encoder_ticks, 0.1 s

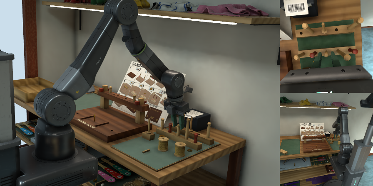R joints 6 45 86 2 34 -8, 614 -117 84, 25 0 -97, 0 -100 0, 30. Torso joints 480. Base. Camera -524 -1056 626, 66 70 -26, 73 -68 5
2115,2563,3028,2075,2434,1959,30,480,0,0,2048

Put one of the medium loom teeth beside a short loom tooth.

2116,2564,3028,2076,2433,1958,0,480,0,0,2048
